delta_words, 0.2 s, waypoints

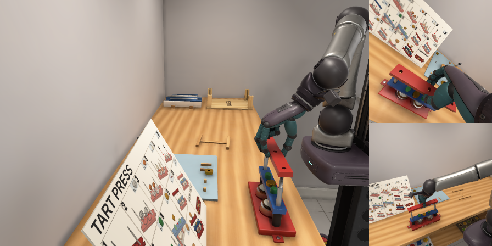R 240 310 674, 0 100 0, -100 0 9, 26, tips 15 24 124, 23 66 125, 7 66 125, -10 43 56, -22 42 51. Base. Camera 488, 0 32 95, 100 0 0

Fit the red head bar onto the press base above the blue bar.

R down 1 tipaway 0 close 16t502525492i499489497m499487495r500500500l501500501 B500500500
